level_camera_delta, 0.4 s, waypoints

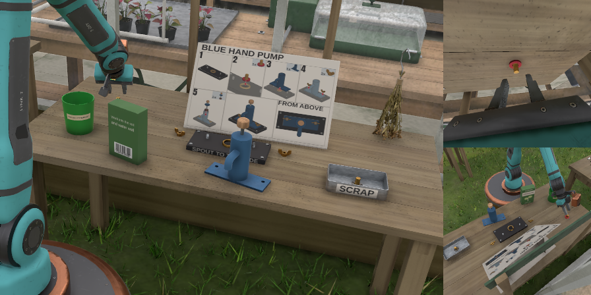R -278 738 1640, -2 79 61, -100 1 -4, 36. Camera 1437, 4 49 87, 100 -8 0

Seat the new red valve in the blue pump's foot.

R500533516
